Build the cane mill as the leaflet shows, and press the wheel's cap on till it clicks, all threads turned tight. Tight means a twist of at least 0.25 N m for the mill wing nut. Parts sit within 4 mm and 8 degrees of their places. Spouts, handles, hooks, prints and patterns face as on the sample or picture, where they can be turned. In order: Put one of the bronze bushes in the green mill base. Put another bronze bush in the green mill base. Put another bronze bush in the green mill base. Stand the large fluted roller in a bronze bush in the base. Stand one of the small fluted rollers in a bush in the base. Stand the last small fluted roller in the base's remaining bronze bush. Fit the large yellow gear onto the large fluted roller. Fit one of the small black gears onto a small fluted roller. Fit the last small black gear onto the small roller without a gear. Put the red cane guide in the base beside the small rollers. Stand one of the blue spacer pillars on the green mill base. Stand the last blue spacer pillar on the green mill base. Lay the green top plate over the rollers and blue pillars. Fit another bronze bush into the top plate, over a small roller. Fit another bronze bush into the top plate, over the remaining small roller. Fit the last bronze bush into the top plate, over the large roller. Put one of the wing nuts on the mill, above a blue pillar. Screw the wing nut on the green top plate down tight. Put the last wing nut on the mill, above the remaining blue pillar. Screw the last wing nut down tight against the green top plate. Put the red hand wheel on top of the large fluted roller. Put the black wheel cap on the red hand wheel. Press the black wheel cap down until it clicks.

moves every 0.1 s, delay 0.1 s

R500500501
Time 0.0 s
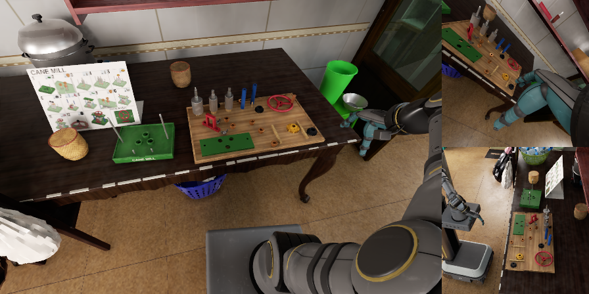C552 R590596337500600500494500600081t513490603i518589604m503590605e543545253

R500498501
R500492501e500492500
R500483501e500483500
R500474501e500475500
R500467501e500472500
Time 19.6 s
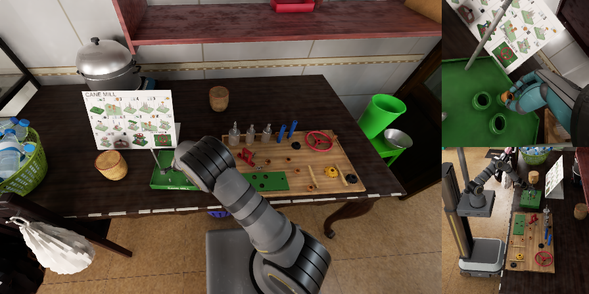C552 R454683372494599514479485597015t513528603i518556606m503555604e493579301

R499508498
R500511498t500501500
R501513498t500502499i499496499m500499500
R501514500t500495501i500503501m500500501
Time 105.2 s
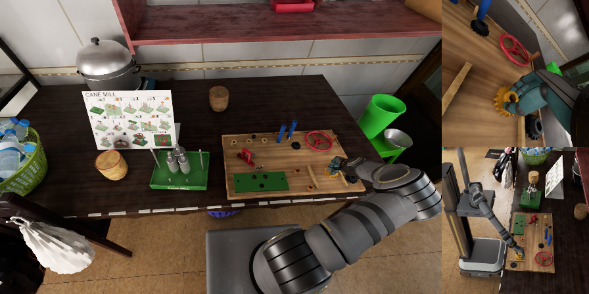C552 R628693365500600500535499594022t513522604i518556605m503556605e593592290

hold
hold
R500497500
R499494501
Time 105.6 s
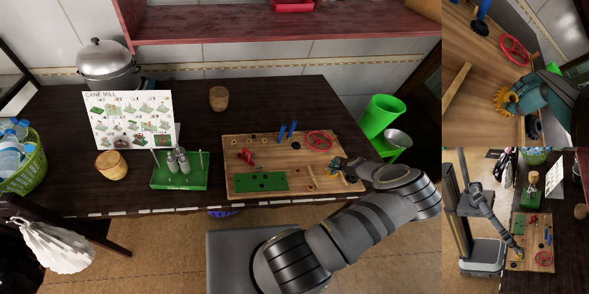C552 R628693365500600500535499594022t513521604i518555605m503556605e593592290

R494487502
R486482505500499500500m501494498
R472479511t501515496
R459477516500498500500t501517495i499491497m501493498
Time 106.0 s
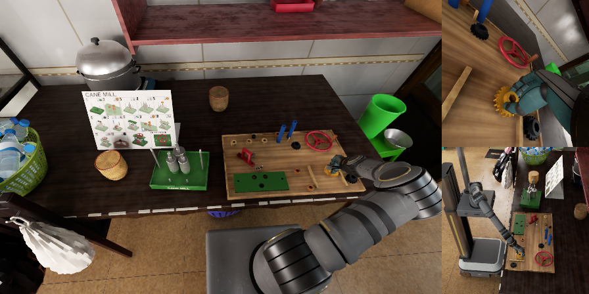C552 R626689366500600501534499594021t513521604i518555605m503556605e590587291

R446477520500497500500t501519494i499489496m501492497
R440478521500496500500
R437479521t502519494
R436479520500497500500m500492497
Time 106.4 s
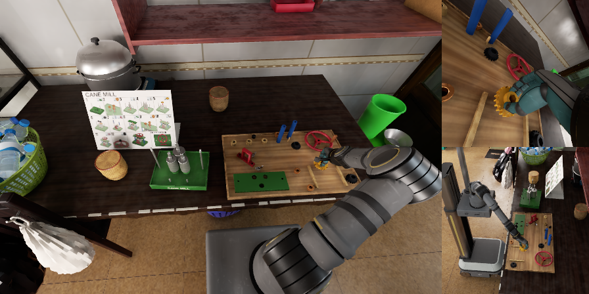C552 R611682371501600501532499595021t512522604i518554605m504556605e583579296

R435478519500497500500
R435478518500496500500
R435478517500496501500
R435479517500496500500
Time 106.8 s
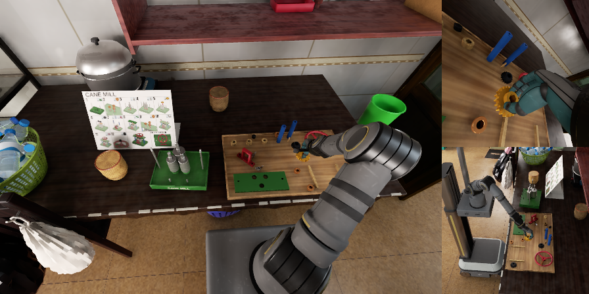C552 R590676378501600501529499596021t513522604i518554605m503556605e569570303

R435479516500497500500
R434479516500497500500
R434478514500497500500
R433479511499496500500
